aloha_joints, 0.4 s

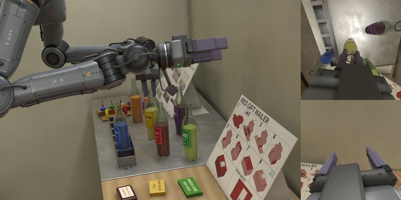R joints -33 29 2 134 23 -15 -8, 459 -365 544, 99 -13 3, -13 -87 47, 94. L joints -9 15 -14 106 40 -94 50, 370 309 236, 4 16 -99, 96 -30 0, 26. Torso joints 713. Base. Camera 128 -1399 788, 13 94 -32, 98 -17 -9
[-0.164, 0.261, -0.247, 1.848, 0.690, -1.638, 0.873, 0.27, -0.579, 0.510, 0.031, 2.334, 0.393, -0.259, -0.131, 1.00, 0.713, 0.000, 0.000, 0.000]

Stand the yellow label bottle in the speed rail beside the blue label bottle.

[-0.228, 0.390, -0.253, 2.101, 0.663, -1.800, 0.840, 0.00, -0.579, 0.509, 0.030, 2.333, 0.394, -0.258, -0.133, 1.00, 0.713, 0.000, 0.000, 0.000]
